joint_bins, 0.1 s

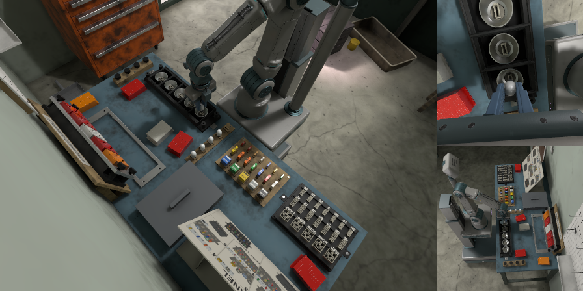R joints 14 -13 -2 137 -1 57 -101, 312 -74 72, 0 0 -100, -100 8 0, 19. Torso joints 368. Base. Camera 713 377 873, -36 -30 -88, -71 70 5

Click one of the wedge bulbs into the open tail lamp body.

128 130 128 130 128 124 128 22 128 128 128 128
